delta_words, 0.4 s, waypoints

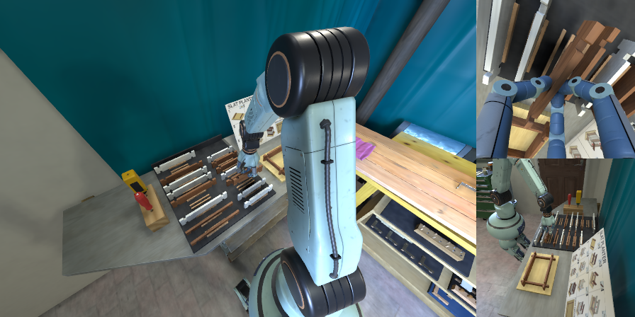R 45 594 461, 0 100 0, -53 0 85, 3, tips 0 -13 144, 5 6 141, -5 6 141. Base. Head -36 47. Camera 691, 0 73 68, 100 0 0

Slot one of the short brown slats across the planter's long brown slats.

R right 86 up 40 away 62 cw 26 open 14t500524485i478484481m523484479 B500500500
